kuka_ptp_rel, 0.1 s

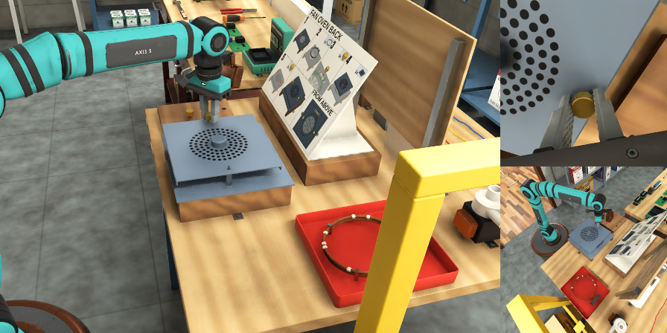R joints 4 8 87 0 84 -15, 744 -47 984, 0 0 -100, -19 98 0, 23. Camera 26 -944 1649, 57 58 -59, 73 -68 3

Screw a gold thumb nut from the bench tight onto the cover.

PTP_REL {A1 -0.02, A2 0.00, A3 0.00, A4 -0.01, A5 -0.03, A6 11.95}
GRIP(0.4)
